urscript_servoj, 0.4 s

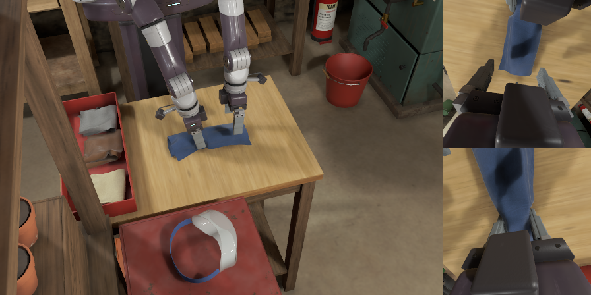R joints -26 69 26 51 16 28 -78, 506 63 818, 5 17 -98, 100 0 5, 50. L joints 0 56 19 82 12 20 -101, 506 177 872, 6 -7 -100, -100 0 -6, 94. Torso joints 815. Base. Camera 1511 -77 1874, -66 14 -74, 24 97 -3
servoj([-0.4585, 1.2069, 0.4535, 0.8937, 0.2849, 0.4838, -1.3671]) # right
rq_move(120) # right
servoj([0.0073, 0.9850, 0.3251, 1.4382, 0.2060, 0.3421, -1.7703]) # left
rq_move(0) # left
set_torso([0.815])
set_base([0.000, 0.000, 0.0000])

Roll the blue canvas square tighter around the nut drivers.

servoj([-0.4580, 1.2092, 0.4522, 0.8914, 0.2868, 0.4864, -1.3695]) # right
rq_move(126) # right
servoj([0.0069, 0.9859, 0.3245, 1.4371, 0.2051, 0.3431, -1.7691]) # left
set_base([-0.008, 0.015, 0.0000])
